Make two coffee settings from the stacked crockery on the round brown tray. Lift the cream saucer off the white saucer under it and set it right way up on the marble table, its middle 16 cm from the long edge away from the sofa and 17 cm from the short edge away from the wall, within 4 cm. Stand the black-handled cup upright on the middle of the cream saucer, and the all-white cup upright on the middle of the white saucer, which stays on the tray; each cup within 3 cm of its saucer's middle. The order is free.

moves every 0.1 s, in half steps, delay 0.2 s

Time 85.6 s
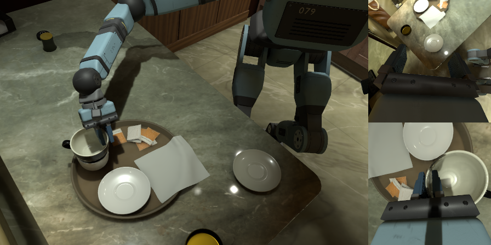C550 R460685383530578444413497450014e466650507 L627624385414551494515537592094e735669416

R500464500
R500480500
hold
hold
R525492500
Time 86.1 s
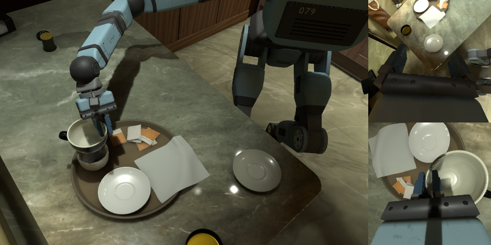C550 R460676383530578444414497450014e466646507 L627624385414551494515537592094e735669416

R555486501
R578488502499494503500
R593496502499490503500
R601502501500488500500
R603504501500486500500
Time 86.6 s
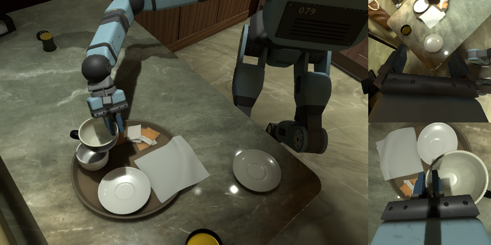C550 R471674383530578444414496449014e465645509 L627624385414550494515537592094e735669416

R606504502500484500500
R606506502500484500500
R606508502500486500500
R606508502500486500500
R606506502498486501500
